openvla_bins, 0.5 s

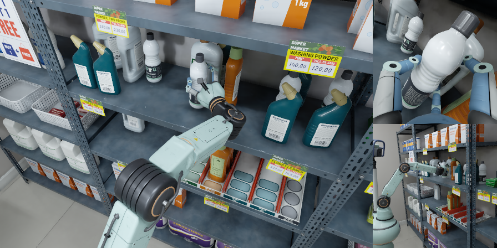R 49 -165 970, -33 -65 68, 94 -25 22, 76, tips 0 -36 147, 39 31 146, -41 30 147. Base. Camera 1071, 0 -72 -69

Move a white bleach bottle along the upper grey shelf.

131 137 118 129 168 166 109 128 128 128 128 128 128 128 128 128 128 128 128
